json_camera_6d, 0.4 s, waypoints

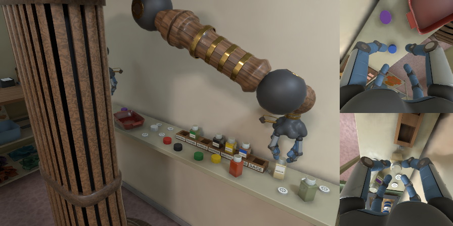R 495 182 1007, 0 92 39, 95 -11 28, 49, tips 0 -35 179, 34 0 179, 0 34 179, -33 0 179. L -445 -151 1638, 0 92 39, 77 25 -59, 75, tips 0 47 179, 47 0 179, 0 -47 179, -47 0 179. Base. Camera 1531, 1 -92 -39
{"right": {"position": [0.495, 0.182, 1.007], "rotation": [-0.303, -0.371, 0.878, 0.953, -0.114, 0.281], "gripper": 0.049, "thumb": [0.000, -0.035, 0.179], "index": [0.034, 0.000, 0.179], "middle": [0.000, 0.034, 0.179], "ring": [-0.033, 0.000, 0.179]}, "left": {"position": [-0.445, -0.151, 1.638], "rotation": [0.639, -0.298, 0.709, 0.769, 0.250, -0.588], "gripper": 0.075, "thumb": [0.000, 0.047, 0.179], "index": [0.047, 0.000, 0.179], "middle": [0.000, -0.047, 0.179], "ring": [-0.047, 0.000, 0.179]}, "base": [0.000, 0.000, 0.000]}

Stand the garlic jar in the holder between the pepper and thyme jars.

{"right": {"position": [0.495, 0.200, 1.014], "rotation": [-0.303, -0.371, 0.878, 0.953, -0.117, 0.280], "gripper": 0.033, "thumb": [0.000, -0.028, 0.179], "index": [0.026, 0.000, 0.179], "middle": [0.000, 0.024, 0.179], "ring": [-0.024, 0.000, 0.179]}, "left": {"position": [-0.445, -0.151, 1.637], "rotation": [0.639, -0.298, 0.709, 0.769, 0.249, -0.589], "gripper": 0.075, "thumb": [0.000, 0.047, 0.179], "index": [0.047, 0.000, 0.179], "middle": [0.000, -0.047, 0.179], "ring": [-0.047, 0.000, 0.179]}, "base": [0.000, 0.000, 0.000]}
